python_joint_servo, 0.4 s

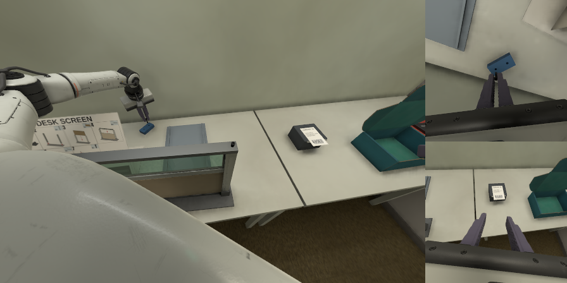R joints -3 123 9 124 -71 37 18, 490 -287 360, 61 25 -75, 38 -93 0, 49. L joints 79 69 -98 63 -100 65 -114, 490 633 76, 11 24 -96, -92 40 -1, 9. Torso joints 399. Base. Head 28 50. Camera 138 36 584, 57 30 -77, 47 -88 0
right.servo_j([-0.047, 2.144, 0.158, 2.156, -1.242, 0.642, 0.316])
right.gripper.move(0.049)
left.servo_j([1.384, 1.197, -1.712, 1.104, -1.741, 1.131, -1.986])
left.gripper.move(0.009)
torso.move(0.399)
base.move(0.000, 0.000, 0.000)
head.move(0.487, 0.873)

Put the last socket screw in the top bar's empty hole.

left.servo_j([1.513, 1.296, -1.659, 1.346, -1.791, 1.302, -2.024])
left.gripper.move(0.000)
head.move(0.486, 0.873)
